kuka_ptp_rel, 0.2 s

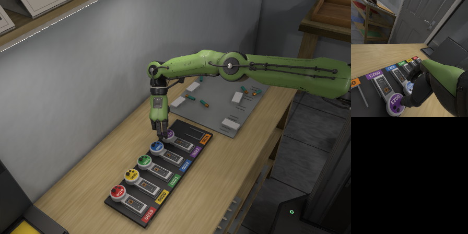R joints -55 85 22 83 70, 185 -719 101, 1 6 -100, 94 35 3, 46, tips 15 16 124, 23 77 126, 7 77 126, -10 40 66. Torso joints 626. Base. Camera 830 -279 918, -61 -37 -70, -47 88 -5

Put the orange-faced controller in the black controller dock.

PTP_REL {A1 -0.03, A2 -0.03, A3 -0.14, A4 0.25, A5 -0.04}
GRIP(46.8)
SET_base({forward -59.3, left 1.5, turn_left -3.13})
